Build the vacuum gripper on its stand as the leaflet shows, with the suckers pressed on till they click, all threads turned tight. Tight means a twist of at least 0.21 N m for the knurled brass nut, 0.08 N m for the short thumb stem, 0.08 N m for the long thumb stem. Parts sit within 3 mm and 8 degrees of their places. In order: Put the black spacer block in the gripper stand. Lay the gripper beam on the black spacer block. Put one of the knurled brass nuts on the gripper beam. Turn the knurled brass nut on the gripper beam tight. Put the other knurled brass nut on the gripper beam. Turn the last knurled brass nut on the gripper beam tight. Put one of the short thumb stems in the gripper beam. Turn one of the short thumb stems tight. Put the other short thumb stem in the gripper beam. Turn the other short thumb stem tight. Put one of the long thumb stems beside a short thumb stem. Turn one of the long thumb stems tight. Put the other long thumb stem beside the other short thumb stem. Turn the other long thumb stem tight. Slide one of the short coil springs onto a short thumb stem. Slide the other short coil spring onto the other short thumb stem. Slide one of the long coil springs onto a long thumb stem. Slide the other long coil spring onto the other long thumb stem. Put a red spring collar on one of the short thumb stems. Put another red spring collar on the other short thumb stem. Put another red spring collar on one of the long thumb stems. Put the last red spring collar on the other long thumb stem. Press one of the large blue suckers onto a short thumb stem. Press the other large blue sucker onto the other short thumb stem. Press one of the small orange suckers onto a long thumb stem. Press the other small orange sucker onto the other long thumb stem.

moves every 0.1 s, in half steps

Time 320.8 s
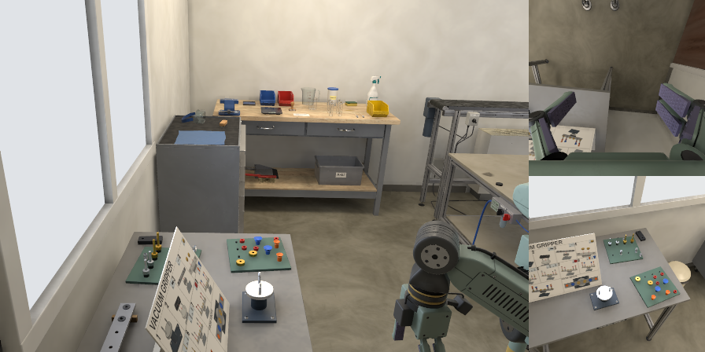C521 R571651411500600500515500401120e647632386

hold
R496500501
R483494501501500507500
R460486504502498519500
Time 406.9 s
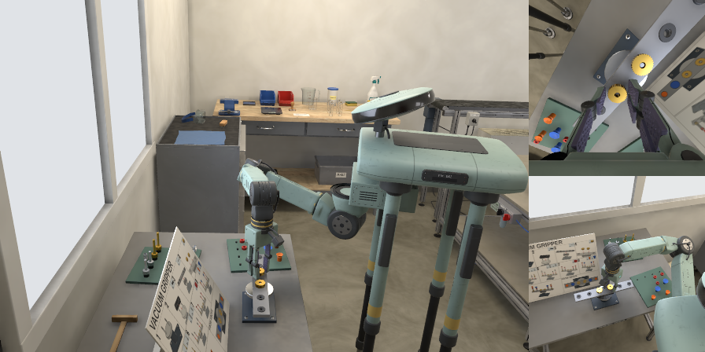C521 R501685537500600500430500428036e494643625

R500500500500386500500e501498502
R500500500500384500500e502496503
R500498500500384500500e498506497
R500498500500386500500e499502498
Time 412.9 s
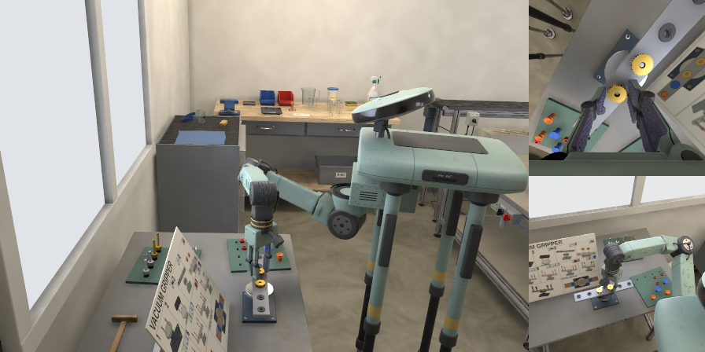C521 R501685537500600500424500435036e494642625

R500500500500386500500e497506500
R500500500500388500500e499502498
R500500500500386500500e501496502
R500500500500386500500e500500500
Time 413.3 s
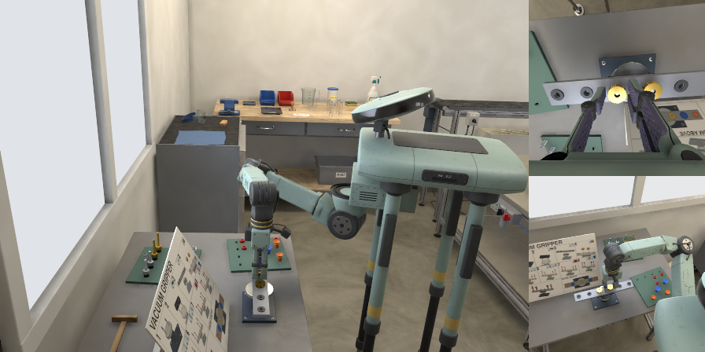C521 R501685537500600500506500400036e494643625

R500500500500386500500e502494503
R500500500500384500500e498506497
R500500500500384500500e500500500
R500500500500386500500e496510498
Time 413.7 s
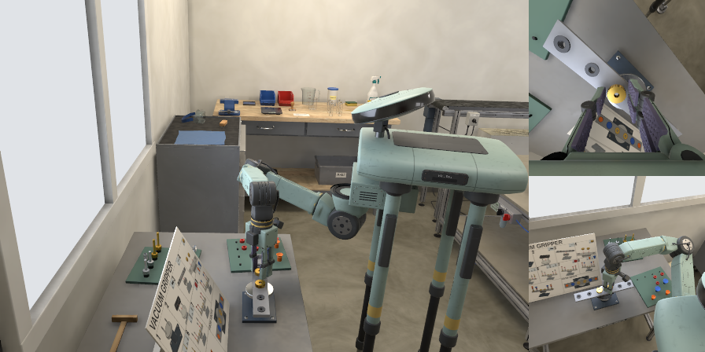C521 R501685537500600500578500437036e494643625

R500500500500396500464
R500500500500440500500
R500502500500490500500
R500500500500550500500
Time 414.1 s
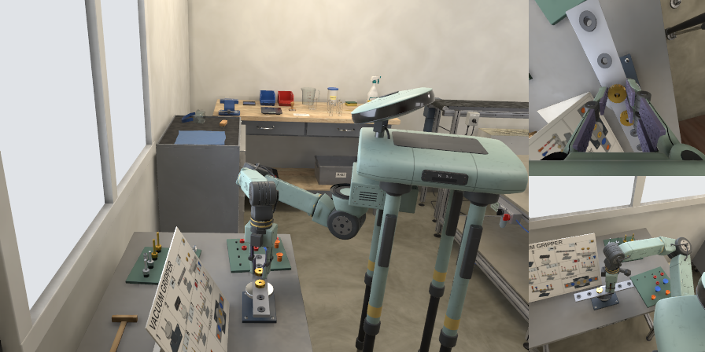C521 R501685537500600500593500464029e493646624

R503500500500592500500
R503500500500614500500
R500500500500614500500e527442512
R500500500500614500500e519460508
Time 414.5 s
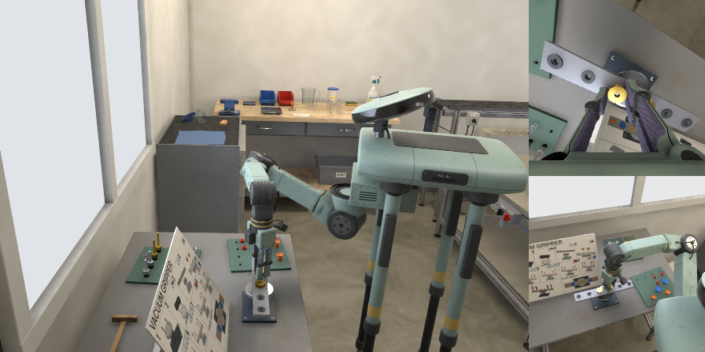C521 R501685537500600500540500408028e497637627

R500500500500614500500e511478504
R500500500500614500500e500500500
R500500500500612500500e501498502
R500500500500614500500e500500500
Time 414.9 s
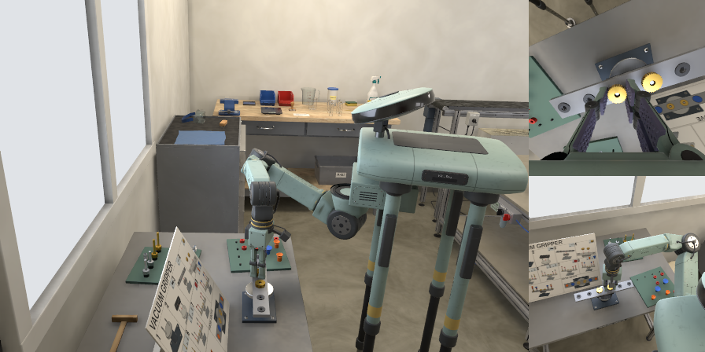C521 R501685537500600500470500405028e498635627

R500500500500616500500e499502498
R500500500500616500500e501498502
R500500500500616500500e499502498
R500500500500612500500e501498502
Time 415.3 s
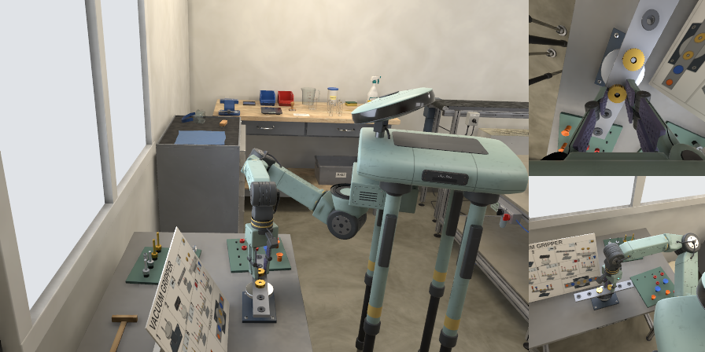C521 R501685537500600500405500467028e498634627

R498500501500616500500e500500500
R500500503500616500500e500502503
R500500503500616500500e502498503
R500500503500614500500e500502500
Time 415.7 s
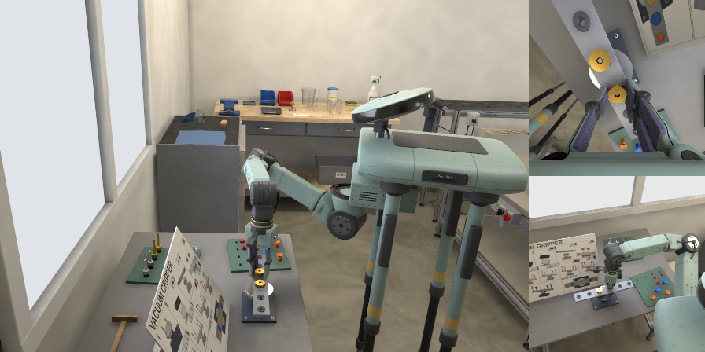C521 R501685537500600500408500539028e498634627

R500500503500612500500e501498502
R500500503500614500500e500498500
R501500502500616500500e498502501
R501500502500614500500e501498502
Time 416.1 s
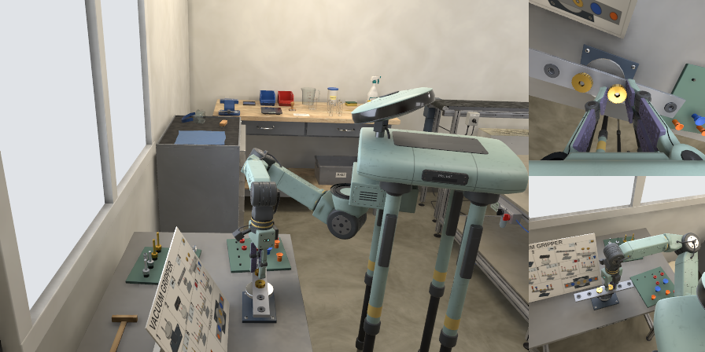C521 R501685537499600500475500597028e498634627

R501500502499616498500e500502500
R501500502499616498500e501498502
R501500502499616498500e500502500
R501500502500616500500e505492503
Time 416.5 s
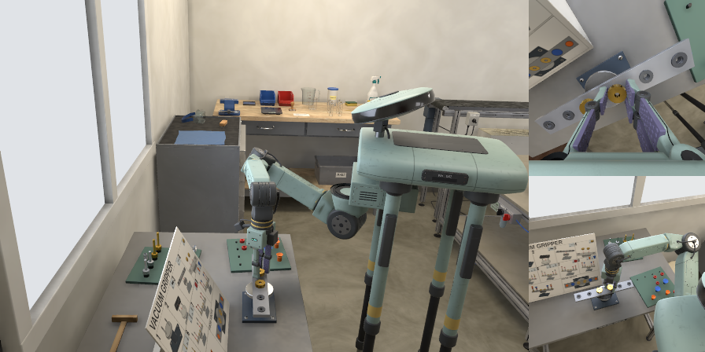C521 R501685537500600500545500589028e498634627

R501500502500608500500e501498502
R501500502500568500500
hold
R501500502500504500500
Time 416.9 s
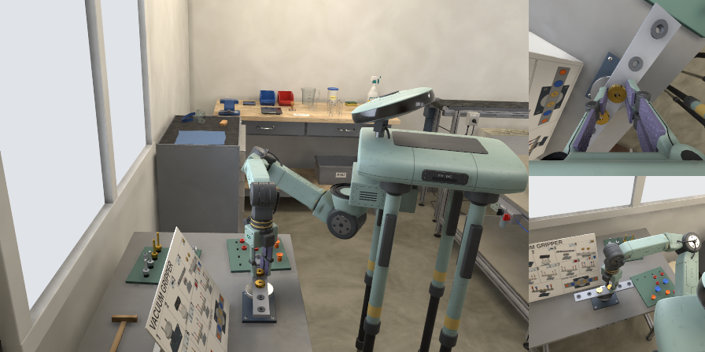C521 R501685537500600500583500555028e499633627

hold
hold
R501500502500492500510
R501500502500478500508
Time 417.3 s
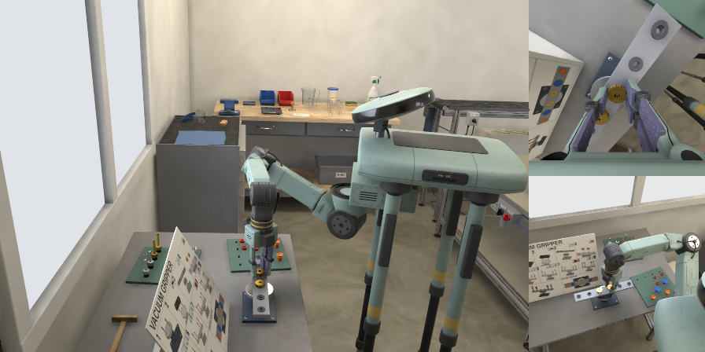C521 R501685537500600500583500556029e499633627

R501500502500444500500e485534497
R502500499500408500500
R502500499500390500500
R500500500500384500500e488526494
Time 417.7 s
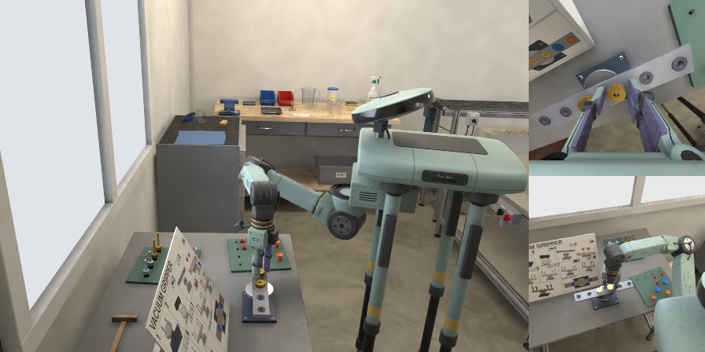C521 R501685537500600500539500592036e495641626

R500500500502386499500
R500500500500386500500e499502498
R499502498500388500500e501498502
R500500500500388500500e502494503
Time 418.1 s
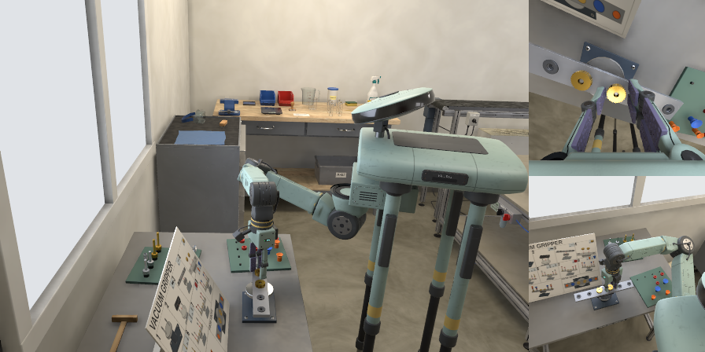C521 R501685537500600500450500587036e494643625

R500500500500384500500e498506497
R500500500500384500500e499502498
R500500500500386500500e501496502
R500500500500386500500e501498502
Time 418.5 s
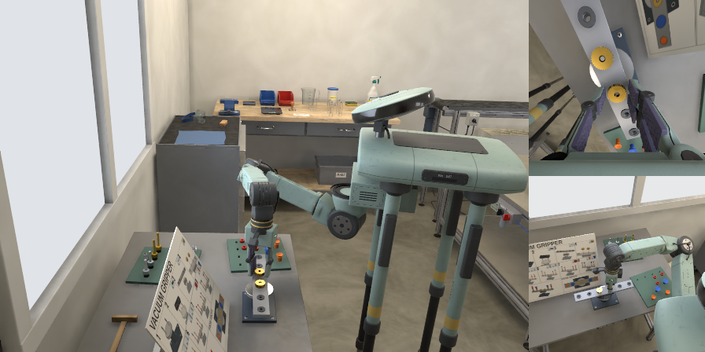C521 R501685537500600500402500522036e494643625

R500500500500386500500e502494503
R500500500500384500500e497506500
R500498500500386500500e500500500
R500500500500386500500e500502500
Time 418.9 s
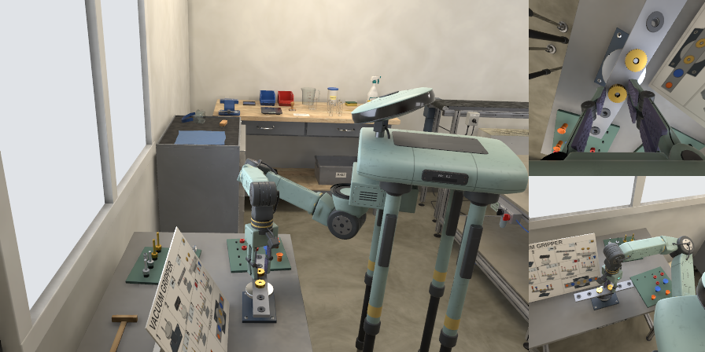C521 R501685537500600500418500443036e494643625

R500500500500386500500e501498502
R500500500500388500500e502494503
R500500500500386500500e500500500
R500500500500384500500e500500500
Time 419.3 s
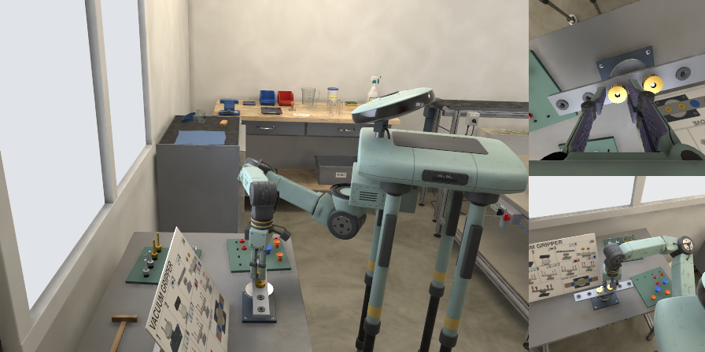C521 R501685537500600500486500401036e494643625

R500500500500386500500e498506497
R500500500500388500500e501496502
R500500500500386500500e500498500
R500500500500388500500e501496502
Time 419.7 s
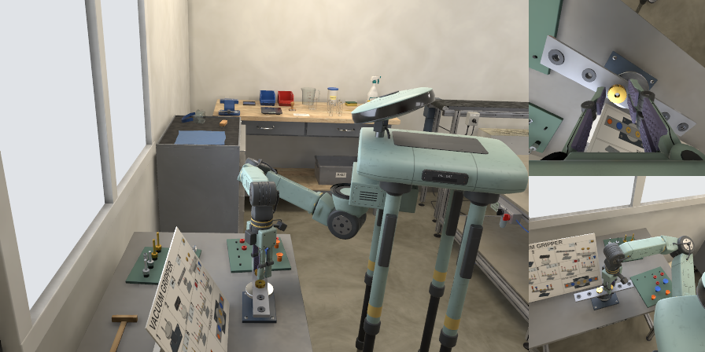C521 R501685537500600500555500416036e494643625

R500500500500386500500
R500500500500396500464e488528489
R500500500500436500500
R500500500500492500500
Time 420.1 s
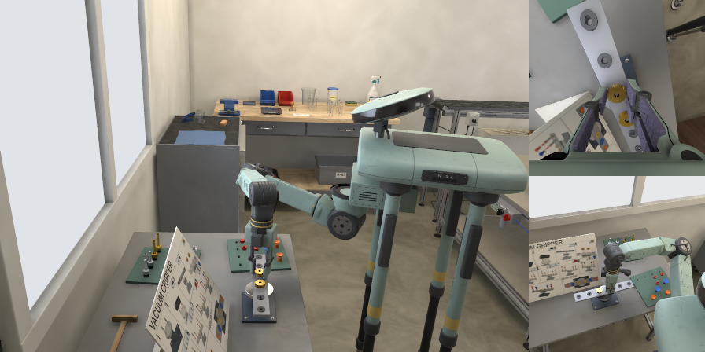C521 R501685537500600500595500470029e493647624

R500500500500550500500
R500500500500592500500
R500500500500612500500
R500500500500614500500
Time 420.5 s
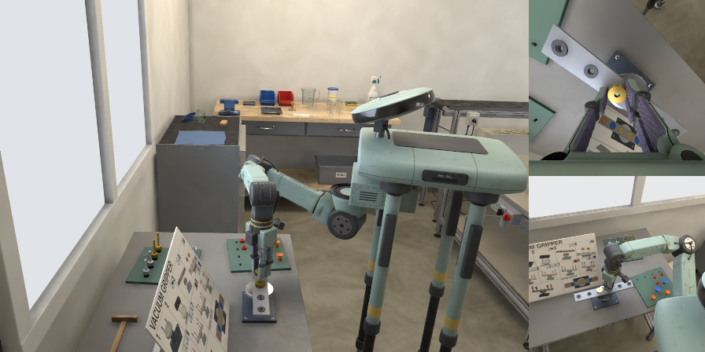C521 R501685537500600500566500425028e495640626

R500500500500614500500
R500500500500614500500e512474503
R500500500500616500500e500498500
R500500500500614500500e497506500
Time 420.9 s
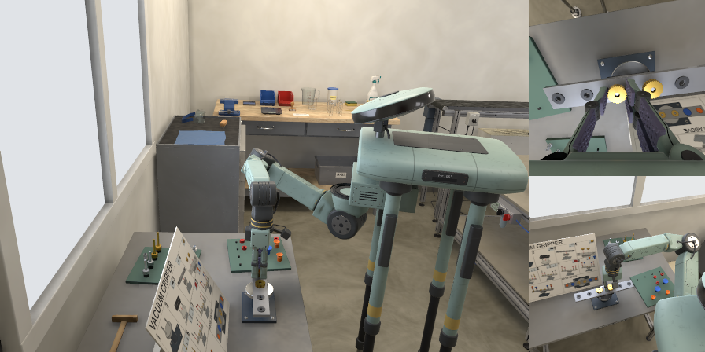C521 R501685537500600500480500402028e498634627

R500500500500614500500e497506500
R500500500500614500500e497508500
R500500500500614500500e501498502
R500500500500616500500e498502501
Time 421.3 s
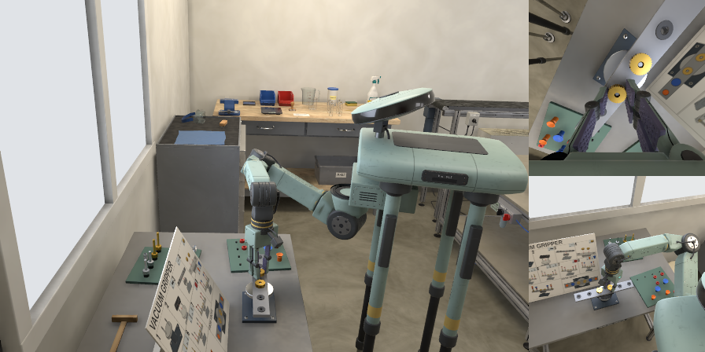C521 R501685537500600500414500449028e498635627

R498500501500616500500e501498502
R500500503500614500500e501500502
R500500503500614500500e498504501
R500500503500616500500e501498502
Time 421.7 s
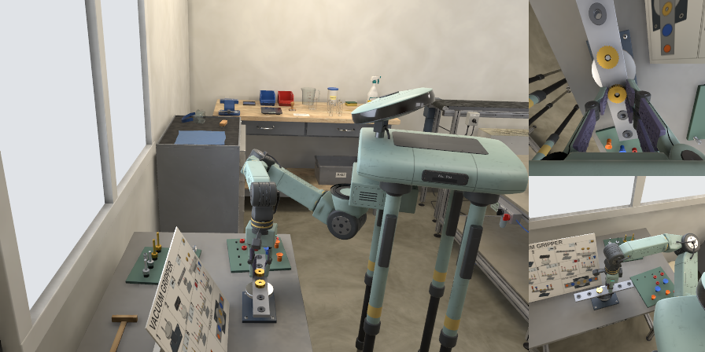C521 R501685537500600500404500528028e498635627

R501500502500614500500e498502501
R501500502500616500500e501498502
R501500502500616500500e500500500
R501500502499616498500e500502500
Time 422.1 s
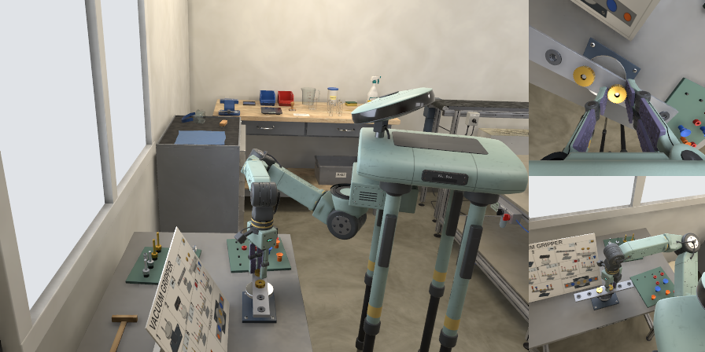C521 R501685537499600500446500584028e498635627

R501500502499616498500e503496500
R501500502500616497500e503494500
R501500502499616498500e500500500
R501500502500616500500e497506500
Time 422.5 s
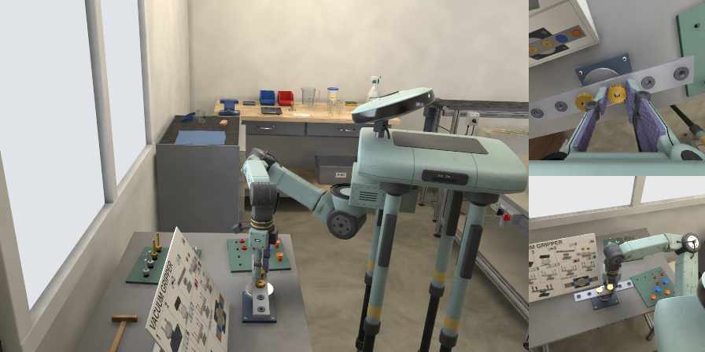C521 R501685537500600500536500593028e498634627

R501500502500616500500e507488502
R501500502500608500500e504494502
R501500502500568500500e497504500
R501500502500526500500
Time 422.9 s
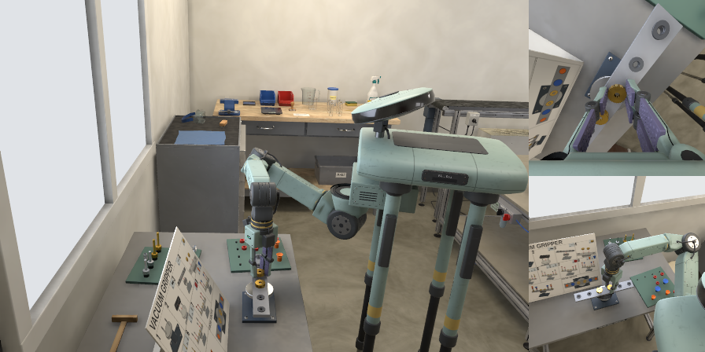C521 R501685537500600500583500556028e498634627

hold
hold
R501500502500492500510
R501500502500478500508
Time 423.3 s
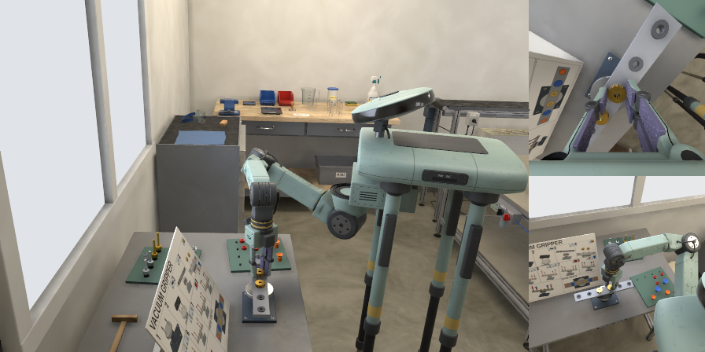C521 R501685537500600500582500558030e498634627

R501500502500444500500
R502500499500412500500e478546492
R502502499502394499500
R500500500500394500500e491522495
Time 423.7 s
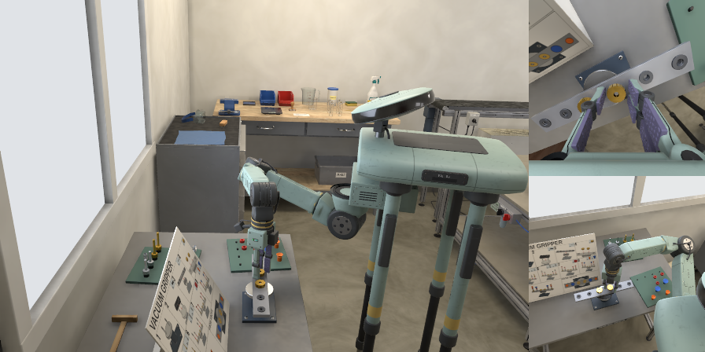C521 R501685537500600500532500595036e494642625

R500500500500392500500
R500500500500392500500e500500500
R499502498500392500500e499502498
R498500501500392500500e503494500
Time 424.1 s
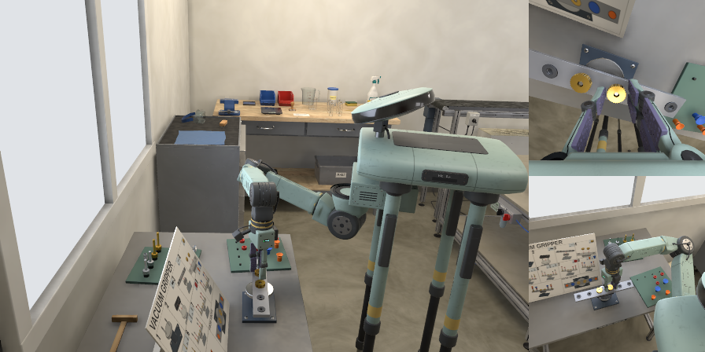C521 R501685537500600500466500594036e494643625

R500500500500390500500e500500500
R500500500500390500500e503494500
R502500499500390500500e499502498
R500500500500390500500e501498502
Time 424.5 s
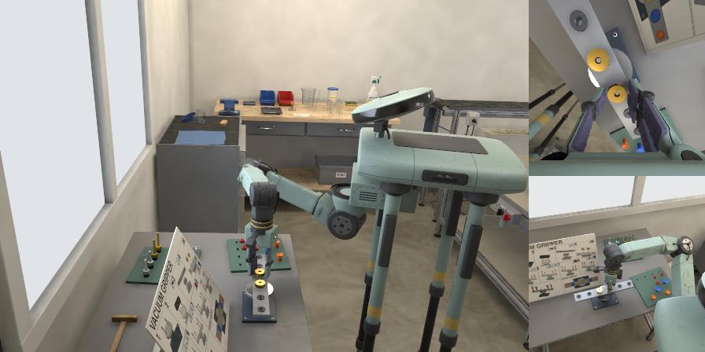C521 R501685537500600500405500532036e494643625

R500500500500392500500e497506500
R500500500500390500500e500500500
R500500500500390500500e502494503
R500500500500390500500e501498502
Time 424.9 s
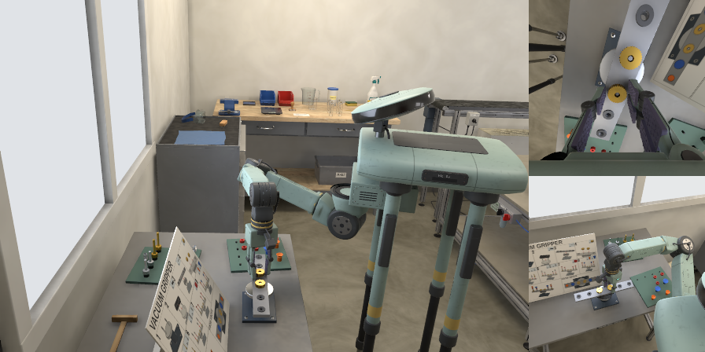C521 R501685537500600500410500456036e494643625

R500498500500390500500e500500500
R500500500500392500500e499504498
R500500500500392500500e500500500
R500500500500392500500e499502498
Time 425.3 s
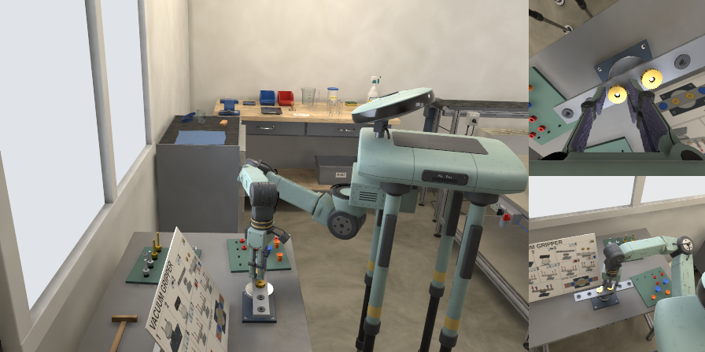C521 R501685537500600500468500405036e494643625

R500500500500390500500e503492500
R500500500500392500500e499504498
R500500500500392500500e500500500
R500500500500390500500e496508498
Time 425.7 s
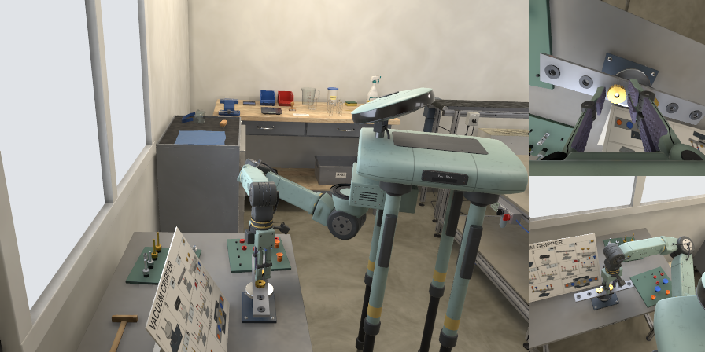C521 R501685537500600500535500406036e494643625

R500500500500390500500e501496502
R500500500500398500464e499504498
R498500501500442500500
R500500500500494500500
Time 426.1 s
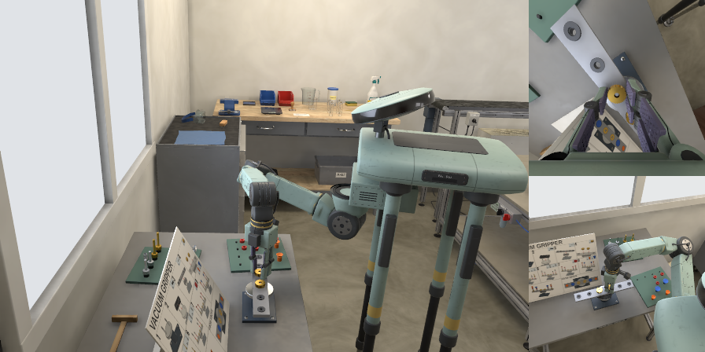C521 R501685537500600500585500447029e494644625

R500500500500550500500
R502500499500588500500
R500500500500606500500
R500500500500606500500
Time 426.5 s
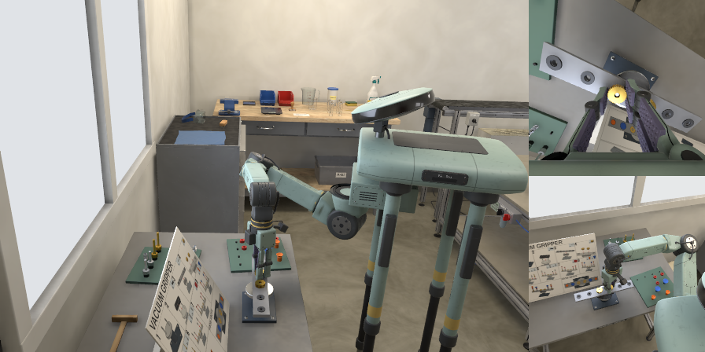C521 R501685537500600500539500408028e496638627

R500500500500610500500e511476504
R500500500500612500500e500498500
R500500500500608500500e500500500
R500500500500608500500e498506497
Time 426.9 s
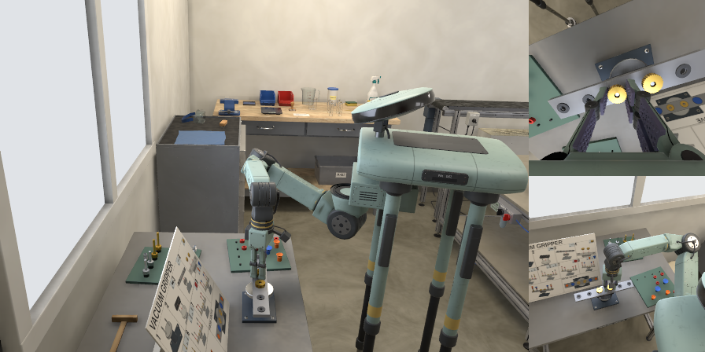C521 R501685537500600500462500408028e498635627

R498500501500608500500e504494502
R498500501500608500500e501498502
R498500501500608500500e503496500
R498500501500610500500e500502500
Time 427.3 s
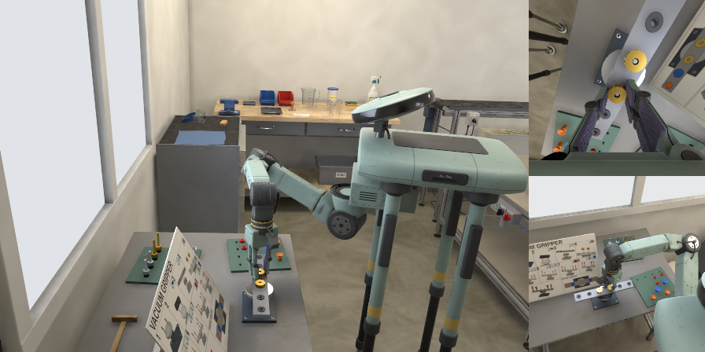C521 R501685537500600499408500462028e498634627

R500500503500606500500e498504501
R500500503500608500500e500500500
R500500503502608499500e497504500
R500500503502610499500e502496499
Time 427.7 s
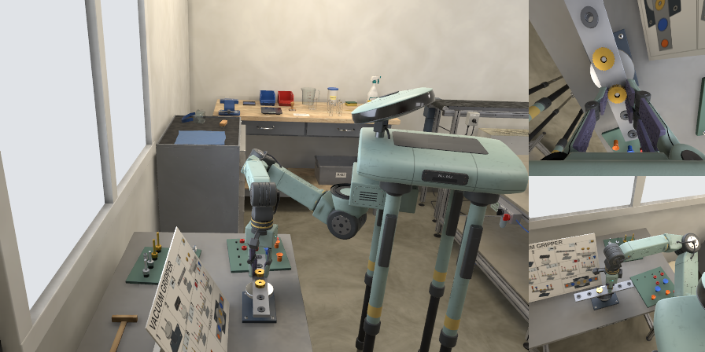C521 R501686537500600499404500529028e498635627

R500500503502608499500e500498500
R500500503502610499500e502496499
R500500503500608500500e500502500
R502500503500610500500e498506501
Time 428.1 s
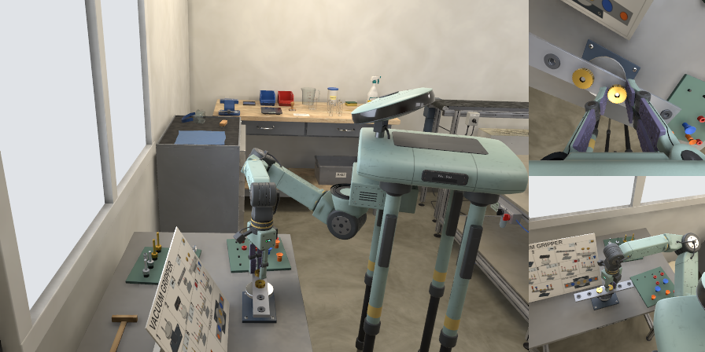C521 R501686537499600500460500592028e498634627

R502500503500612500500e500500500
R501500502502604499500e494508499
R501500502502566499500e493512498
hold
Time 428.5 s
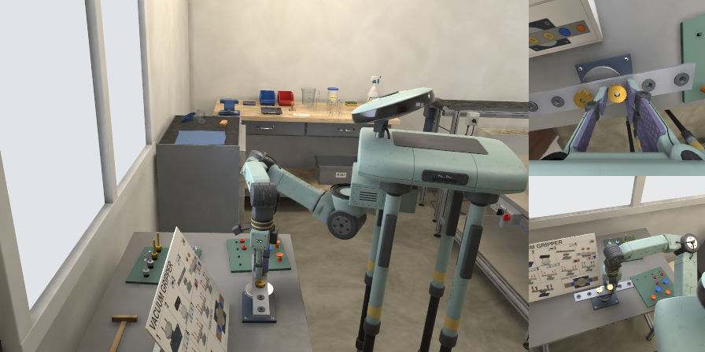C521 R501686537500600500516500599028e497636627

hold
hold
R500500503500512500500
R500500503500522500500
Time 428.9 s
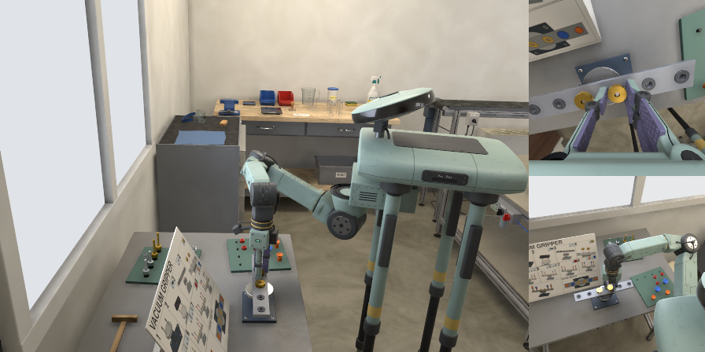C521 R501686537500600500523500597028e497636627

R501500502500518500500
R501500502502508499500
hold
hold
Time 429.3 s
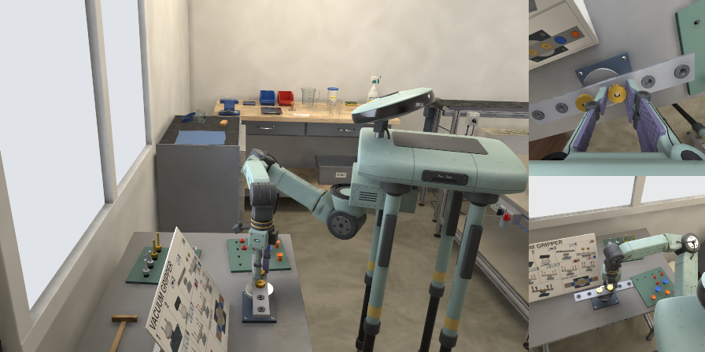C521 R501686537500600500529500596028e498635627

R501500502500500500510
R501500502500500500509
hold
hold
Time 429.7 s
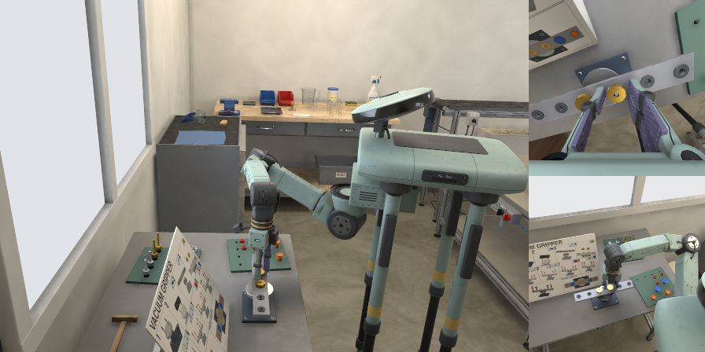C521 R501686537500600500529500596037e498635627

hold
hold
R500488500
R498476501500500500497
R494468502
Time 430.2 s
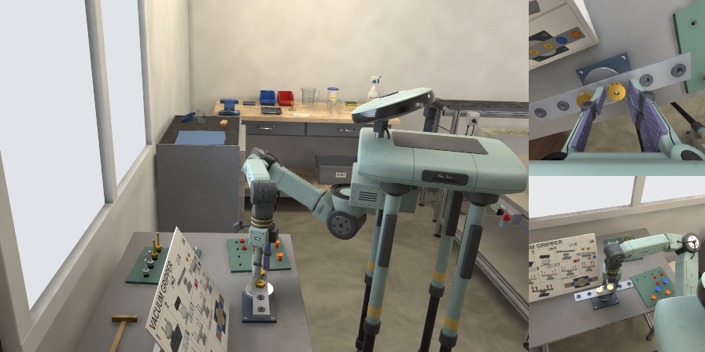C521 R501683537500600500529500596036e498634627

R484466502
R461472508
R433484515
R407498521e492522506
